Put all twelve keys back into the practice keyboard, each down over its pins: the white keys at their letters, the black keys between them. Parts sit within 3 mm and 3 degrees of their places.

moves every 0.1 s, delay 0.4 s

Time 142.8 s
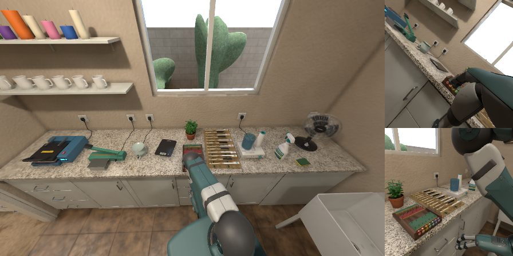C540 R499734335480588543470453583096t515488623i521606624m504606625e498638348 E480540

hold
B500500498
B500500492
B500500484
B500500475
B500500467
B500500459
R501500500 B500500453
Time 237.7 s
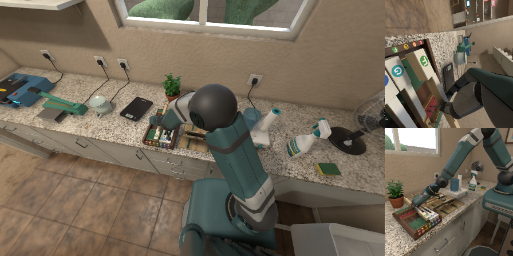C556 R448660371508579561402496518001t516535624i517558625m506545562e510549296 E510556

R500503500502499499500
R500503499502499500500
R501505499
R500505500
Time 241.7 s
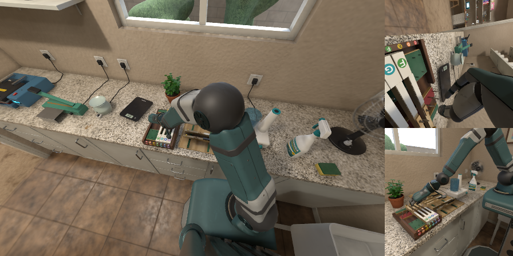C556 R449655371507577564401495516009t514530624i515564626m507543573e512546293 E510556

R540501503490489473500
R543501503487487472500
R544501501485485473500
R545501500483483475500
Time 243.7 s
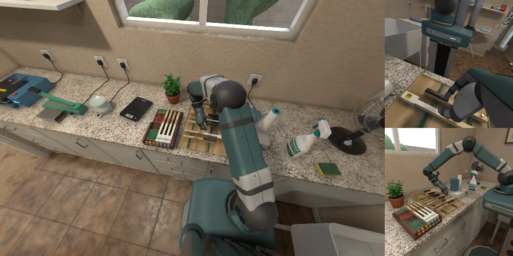C556 R521661360543590495477505403009t514530624i515564626m507543574e525564320 E510556

hold
R500499500500500500500
R500500500
R500504500
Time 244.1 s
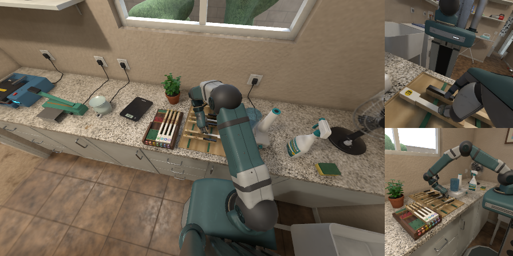C556 R522668359543590490478500402009t514530624i515564626m507543574e525570324 E510556

R500509500
R500515501
R500519501
R500519500
R501516500
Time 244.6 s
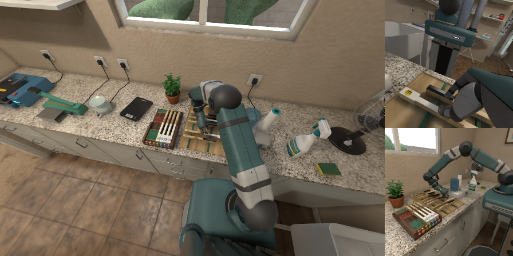C556 R522669359543590490478500402009t514530624i515564626m507543574e525571324 E510556

R501512500
R500507500t501504500i501494500
R500503500
Ri501494500
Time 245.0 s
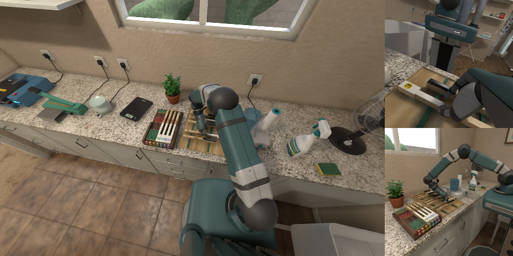C556 R522676359543590490478500402009t514530624i515564626m507543574e524575326 E510556

Rt500503501i500494500
R500500500t500501500i500497499
Rt501505498i501494497m500500499
Rt501509496i502491496m500500497
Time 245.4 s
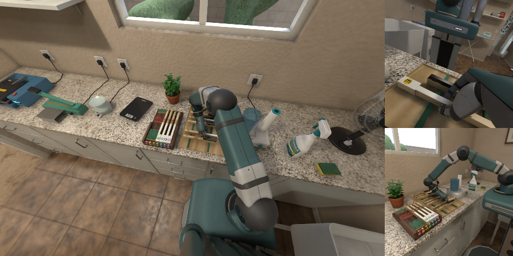C556 R522679359543590490478500402004t515532624i516560626m507543574e524577327 E510556

Rt501510497
R500498500t501510497i501491497m500500497
R500489500m500500497
R500477500m500500497
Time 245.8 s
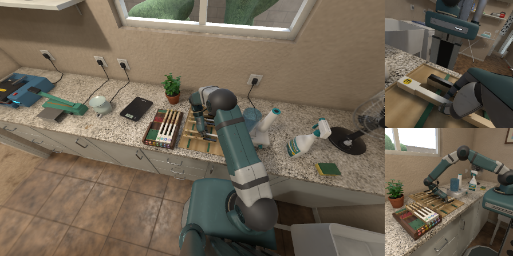C556 R522679359543590490478500402002t515533625i516557625m507543574e524577328 E510556

R500460499m500500497
R500449499
R500454500m500500497
R500467500
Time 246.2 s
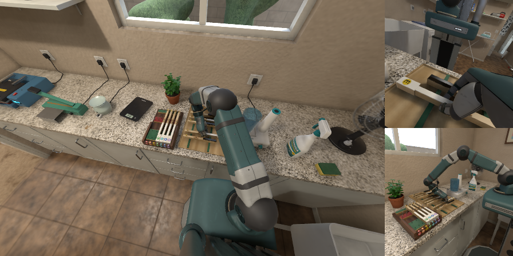C556 R522678359543590490478500402001t515534624i516557625m507544570e524576327 E510556

R500483500m500500497
hold
Rm500501498
hold
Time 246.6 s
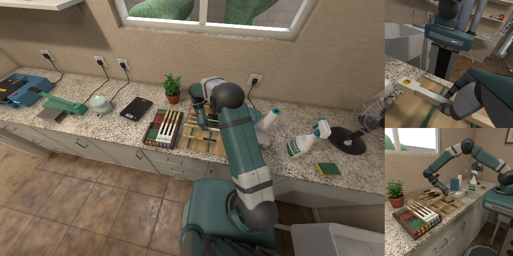C556 R522660359542590491478500402001t515534624i516557625m507544567e525566322 E510556

R499500500501500500500
R495498501504501499500
R489496502509503497500
R478494503516506496500
R469491503523509496500
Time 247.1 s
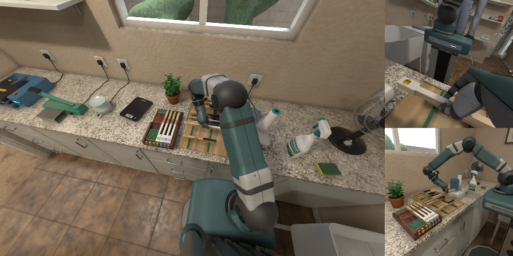C556 R522656359543590490478500402002t515534624i516557625m507545564e526564320 E510556

R462489503528512497500
R459488503529515500500
R459488502528516503500
R459488501527517506500
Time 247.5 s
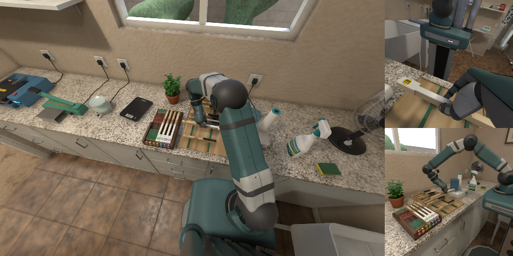C556 R517655360546589500474513404002t515534624i516557625m507545564e524561317 E510556

R458488499526518509500
R457487498525518513500
R457487496523518515500
R456488494520519518500
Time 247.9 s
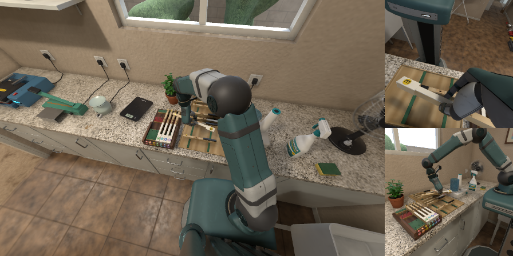C556 R500650362550583525457548424002t515534624i516557625m507545564e520550305 E510556

R455488491518519521500
R454488489517518523500
R454487487514517526500
R454487485512515528500
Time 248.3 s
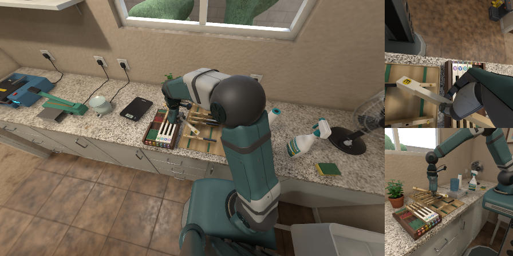C556 R482645362545579541432560458002t515534624i516557625m507545564e520542292 E510556

R456488483509514528500
R460489483506511527500
R469492486504508522500
R480496490502505515500
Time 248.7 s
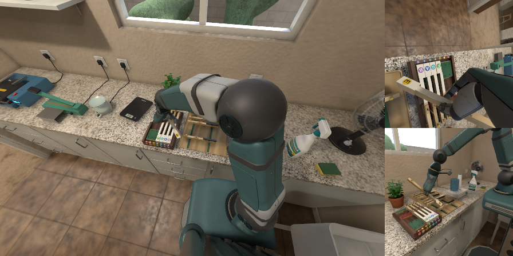C556 R463640359531581549409540491002t515534624i516557625m507545564e522537282 E510556

R490499494501502508500
hold
hold
hold
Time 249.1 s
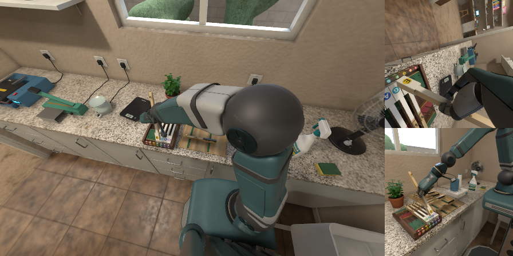C556 R447635353509584554401505510002t515534624i516557625m507545564e522535277 E510556

R500505501
R500510502501499500500
R500517506503499500500
R501522511504499500500
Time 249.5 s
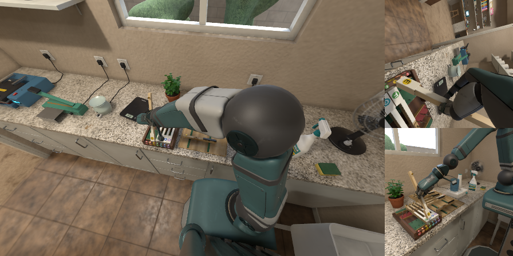C556 R444635351505584555401498512002t515534624i516557625m507545564e522535276 E510556

R502523518505499499500
R502521523505500499500
R503521524506500500500
R503522524506500500500
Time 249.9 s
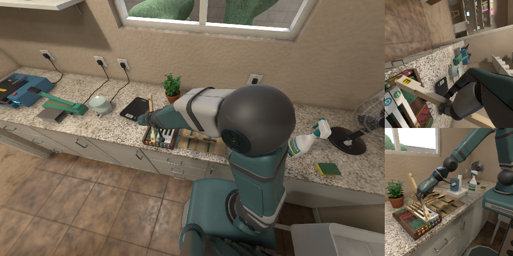C556 R444639353504583556401498511002t515534624i516557625m507545564e520536278 E510556

R503523523506500499500
R503525521505500499500
R503527517504500500500
R502526513504500500500
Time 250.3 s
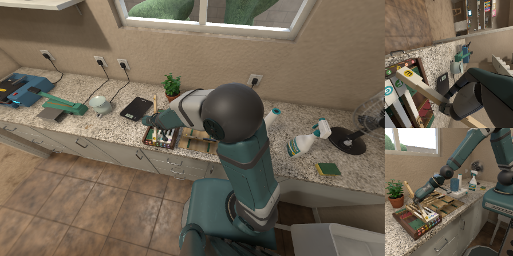C556 R445648361505578562401498510002t515534624i516557625m507545564e515541286 E510556

R502520509
R501513506
R500505502499501500500
R499499500497502501500
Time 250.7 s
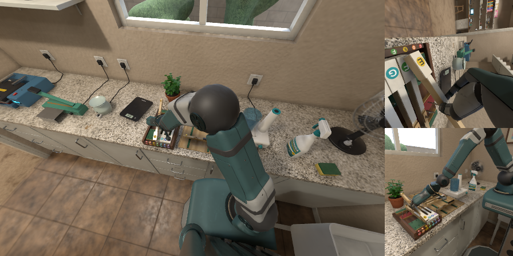C556 R446658370505574567401498510002t515534624i516557625m507545564e509548294 E510556

R498496499493504501500
R497496500490505501500
R496497500491505501500
R497498499493504501500
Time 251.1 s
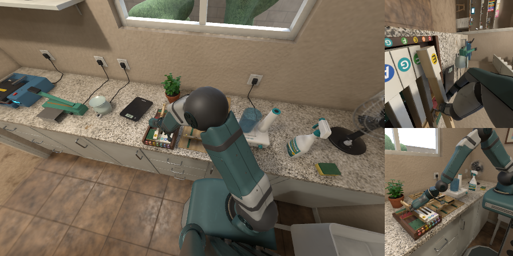C556 R446664373506573568401498511002t515534624i516557625m507545564e507552298 E510556

R499499499496503501500
R500499500
hold
hold
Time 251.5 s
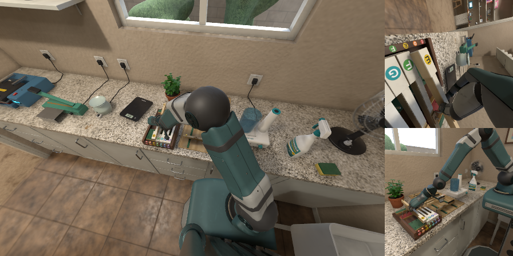C556 R445663372509580559401498517002t515534624i516557625m507545564e507552297 E510556

R501499499502500502500
R501499499504499503500
R501502499
R501506500
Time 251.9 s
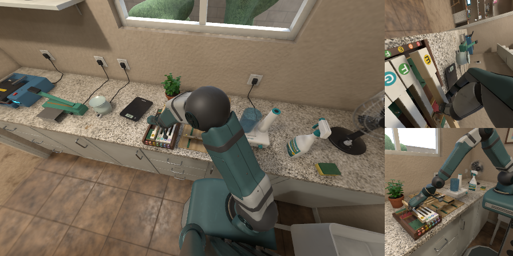C556 R445663372510582556402498520002t515534624i516557625m507545564e507551297 E510556

R501506500502499500500
R501503500
R501504499502499500500
R500506499
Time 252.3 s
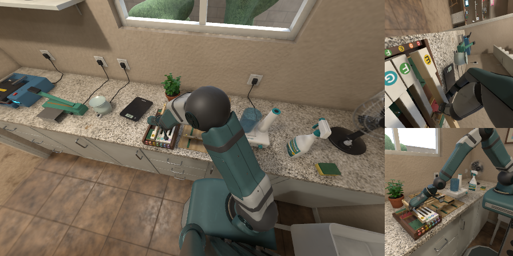C556 R445663372507580559402495519002t515534624i516557625m507545564e507552297 E510556

R500507499
R500506500
hold
hold
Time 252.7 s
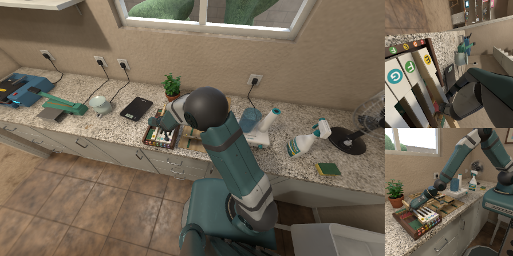C556 R445665372507579561402494518002t515534624i516557625m507545564e506553298 E510556

hold
R500502500
R500504500
R501505500
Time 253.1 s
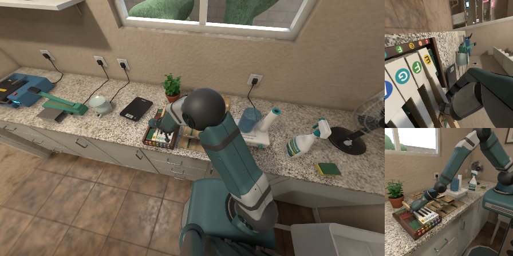C556 R445667372506579561402494517002t515534624i516557625m507545564e506554299 E510556

R501505500t500507498i501493498m500500499
R500503500t500502499i500498499
Rt500499500i500501500m500500501
Rt501497500i500502500m500500501
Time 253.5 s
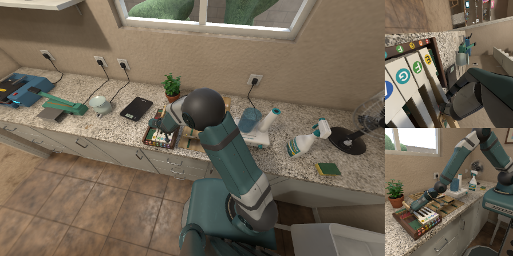C556 R445668372506579561402494517001t515534624i516557625m507545564e505554299 E510556

hold
hold
R500500500
R500495500
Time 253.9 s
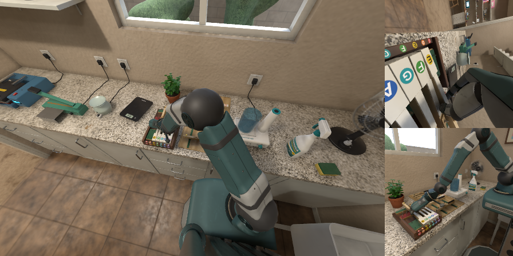C556 R445669372506579561402494517002t514534623i516558625m507545563e505555300 E510556

R500489500t501497501i499501500
R500478500t500499501i499503500m500500502
R500470499t500499501m500499505
R500470499i500503500m499500504
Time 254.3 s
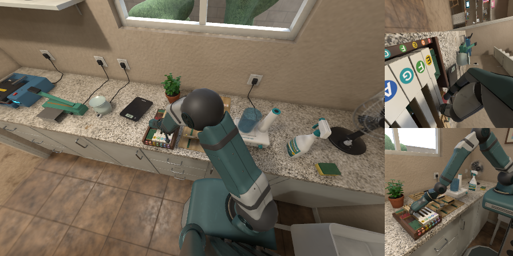C556 R445669372507579561402495517004t514533623i516559625m507545564e505555300 E510556

R500477500i500502500m499499506
R500487501m499499505
Rm500499504
Rm500500502
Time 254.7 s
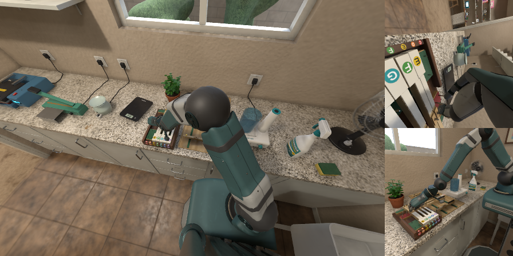C556 R445661372506579561402494517007t515531624i515562625m507544566e508551296 E510556

Rm500501502
R501500501
R505500506498503501500m500500501
R511500514496507502500
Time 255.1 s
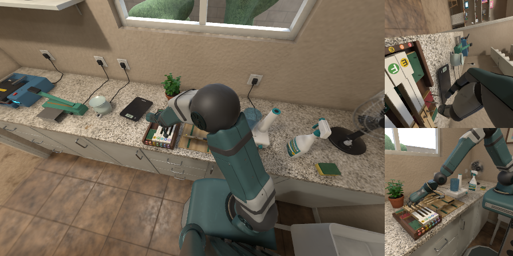C556 R445655372506579561402494517008t515530624i515564625m506543572e510547294 E510556

R522500526493513505500
R531500537491518507500
R539500542489522509500
R543500544489523509500
R547500544489524510500
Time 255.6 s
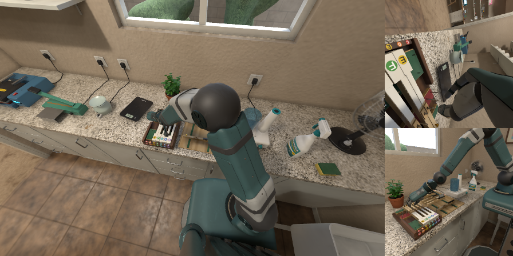C556 R447655374508580559403494522008t515530624i515564625m506543574e511548295 E510556

R549500543490524510500
R552500540490524510500
R554500538491524510500
R556499537491525511500
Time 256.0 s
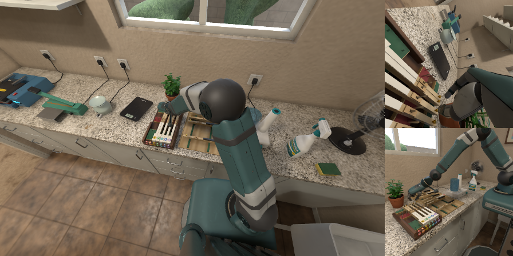C556 R461656390513589543414488550008t515530624i515564625m506543574e516550302 E510556

R558500535492525511500
R560500532492525511500
R561501530493525511500
R563501528494525511500
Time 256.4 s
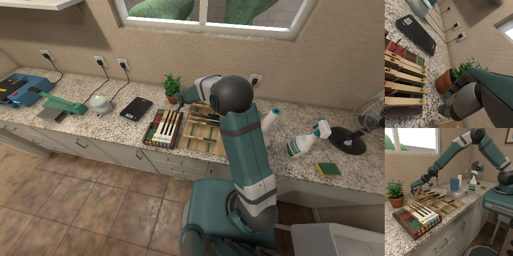C556 R481656406511596525438487578008t515530624i515564625m506543574e523553309 E510556

R564501525494525511500
R564502522495525511500
R562505519496524511500
R551515514497519508500
